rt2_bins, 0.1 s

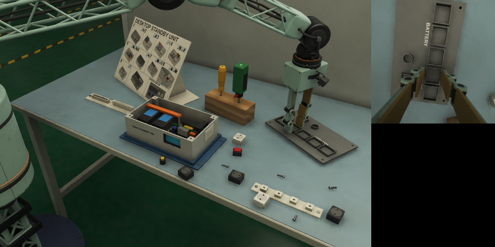R 723 -828 37, 0 1 -100, -90 44 0, 44. Base. Camera -357 -1098 759, 68 47 -56, 56 -83 -2

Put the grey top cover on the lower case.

0 128 128 128 128 128 128 242 128 128 128
